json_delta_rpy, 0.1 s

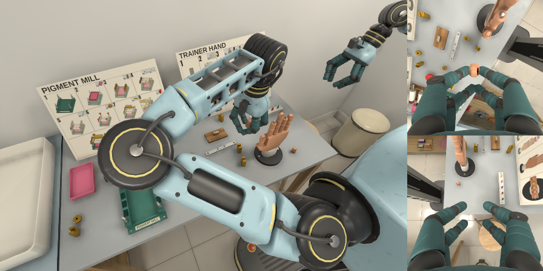R 404 -242 237, 1 50 -87, 100 -2 0, 26, tips 18 -21 131, 19 21 131, -19 21 131, -19 -21 131. L 353 150 243, 2 1 -100, -92 -39 -3, 11, tips 19 12 130, 19 -15 130, -19 -5 130, -19 5 130. Base. Camera 60 401 676, 57 -23 -79, -41 -91 -3

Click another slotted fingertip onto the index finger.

{"right": {"position": {"x": 0.0, "y": -0.4, "z": -0.1}}, "left": {"position": {"x": 0.4, "y": -19.0, "z": 4.0}, "rotation": {"roll": 0.0, "pitch": 0.1, "yaw": -5.0}, "grip": 0.00}}
